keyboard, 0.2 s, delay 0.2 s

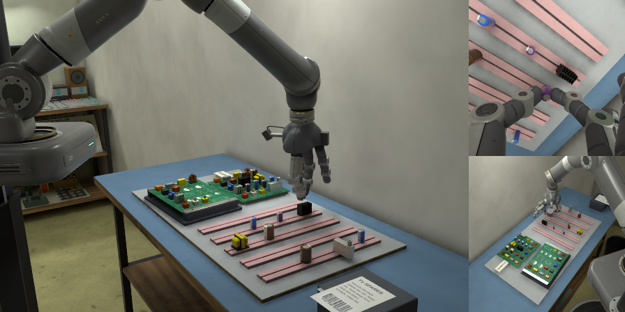R 160 398 1114, 3 100 4, 46 -5 88, 8, tips 0 -18 175, 30 104 172, 0 14 177, -30 100 175. Base. Camera 1301, -1 27 96, 100 3 0

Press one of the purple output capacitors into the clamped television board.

> a37 w13 e19 x8 index 0 -1 0 ring 0 -1 0
